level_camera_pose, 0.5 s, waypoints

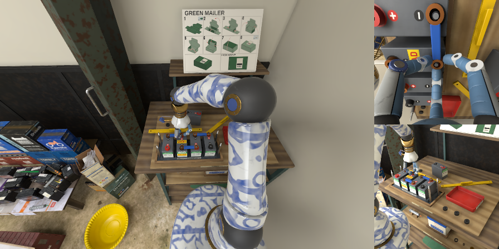R -30 581 455, 1 100 0, 47 0 88, 19, tips 0 -16 145, 17 12 147, -14 8 145. Base. Camera 1549, 0 74 67, 100 0 0
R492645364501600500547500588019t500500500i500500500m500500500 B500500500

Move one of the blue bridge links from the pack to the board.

R492641364501600500547500588001t500505498i492494496m507496497
